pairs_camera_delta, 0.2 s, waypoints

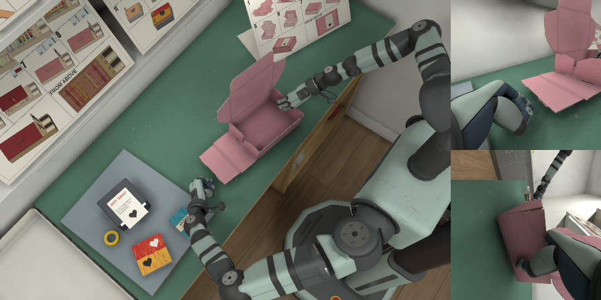R 208 -159 1466, -53 16 83, -66 54 -52, 3, tips 10 30 104, 17 45 104, 4 46 104, -11 47 102. L -45 108 1369, 52 -20 83, 58 79 -18, 0, tips 18 -37 68, 14 -40 105, 5 -37 62, -9 -34 55. Base. Camera 2119, -4 -40 -92

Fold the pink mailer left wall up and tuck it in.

R: position x=+0 y=+1 z=+0 rotation rx=-0.1 ry=-0.1 rz=+0.0 grip=-3 thumb thumb_x=+7 thumb_y=+39 thumb_z=-25 index index_x=-1 index_y=-23 index_z=-13 middle middle_x=+0 middle_y=-11 middle_z=-6 ring ring_x=+1 ring_y=-7 ring_z=-3 | L: position x=-1 y=+0 z=+1 rotation rx=-0.3 ry=-0.5 rz=+0.2 thumb thumb_x=+0 thumb_y=+0 thumb_z=+0 index index_x=-1 index_y=-1 index_z=+1 middle middle_x=+0 middle_y=+1 middle_z=+1 ring ring_x=+0 ring_y=+0 ring_z=+0 | base forward=+0 left=+0 turn_left=+0.0
